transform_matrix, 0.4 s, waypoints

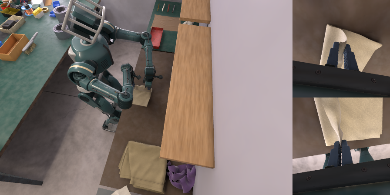R 307 -33 873, 17 4 -98, 0 -100 -4, 4. L 437 -30 872, -1 5 -100, 0 -100 -5, 13. Base. Camera 548 -772 1929, -9 52 -85, 98 18 0
right matrix: 0.985 0.001 0.172 0.307 -0.006 -0.999 0.041 -0.033 0.171 -0.041 -0.984 0.873; gripper: 0.004
left matrix: 1.000 0.003 -0.006 0.437 0.003 -0.999 0.046 -0.030 -0.006 -0.046 -0.999 0.872; gripper: 0.013
base: 0.000 0.000 0.000

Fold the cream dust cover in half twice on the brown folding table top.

right matrix: 0.985 0.002 0.174 0.305 -0.010 -0.997 0.071 -0.062 0.174 -0.072 -0.982 0.848; gripper: 0.005
left matrix: 1.000 0.002 -0.005 0.435 0.002 -0.997 0.077 -0.058 -0.005 -0.077 -0.997 0.848; gripper: 0.007
